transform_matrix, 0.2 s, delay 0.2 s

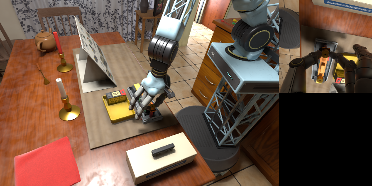R 548 240 103, 0 0 -100, 91 41 0, 20, tips 0 -23 175, 30 95 176, 0 20 178, -30 94 176. Camera 681 741 648, -10 -72 -68, -100 7 7
matrix: -0.410 0.912 0.004 0.548 0.912 0.410 0.001 0.240 0.000 0.004 -1.000 0.103; gripper: 0.020; thumb: 0.000 -0.023 0.175; index: 0.030 0.095 0.176; middle: 0.000 0.020 0.178; ring: -0.030 0.094 0.176

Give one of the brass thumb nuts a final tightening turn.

matrix: -0.325 0.946 0.003 0.547 0.946 0.325 0.001 0.241 0.000 0.003 -1.000 0.104; gripper: 0.005; thumb: 0.000 -0.003 0.167; index: 0.030 0.094 0.176; middle: 0.000 -0.010 0.163
